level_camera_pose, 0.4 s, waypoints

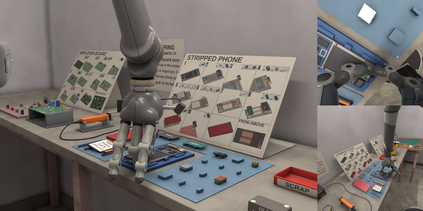R -38 291 793, 0 100 0, -28 0 -96, 9, tips 0 -18 158, 30 116 164, 0 14 161, -30 117 163. Base. Camera 308, 0 19 98, 100 0 0
R490573448500600500472500404009t500500500i500500500m500500500r500500500 B500500500

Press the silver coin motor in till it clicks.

R491571448500600500472500404013t500499500i500507495m500503500r500508493
